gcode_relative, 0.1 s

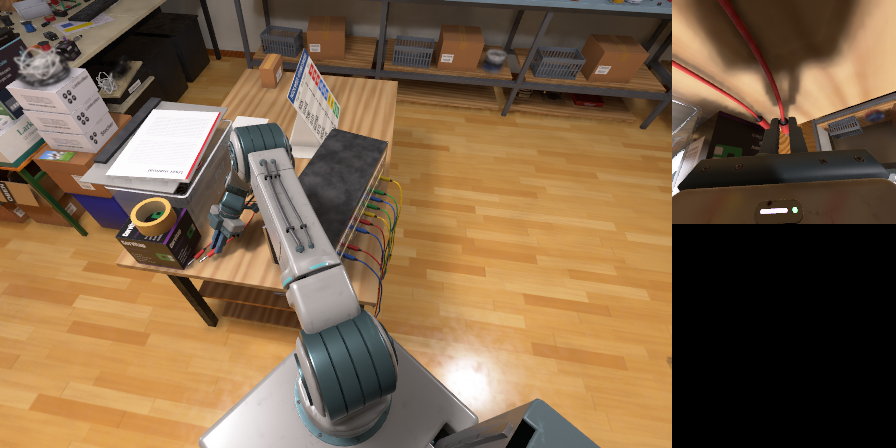R 638 -36 778, -1 61 -79, -100 -3 -1, 13. Base. Head -44 52. Camera -22 98 1614, 44 -43 -79, -70 -72 0

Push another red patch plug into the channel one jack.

G91 G1 X-0.1 Y0.0 Z21.5 A0.0 B0.0 C0.0 S0.0
